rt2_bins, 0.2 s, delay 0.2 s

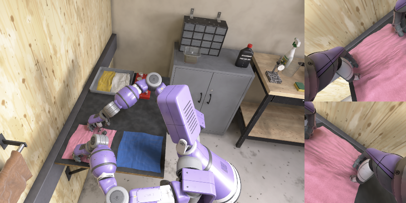R 624 -188 916, 1 0 -100, 100 -5 1, 26, tips 15 26 124, 21 68 125, 4 66 126, -13 59 122. L 633 4 915, 1 0 -100, -100 5 -1, 25, tips 15 -27 125, 21 -61 126, 4 -72 126, -13 -62 121. Base. Camera 294 620 1980, 0 -73 -69, -99 -9 9

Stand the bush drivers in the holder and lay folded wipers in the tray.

0 128 128 128 128 128 128 203 128 130 128 128 128 128 128 128 128 128 125 128 128 128 128 128 128 128 245 128 126 128 128 131 128 128 128 128 128 131 128 128 128 128
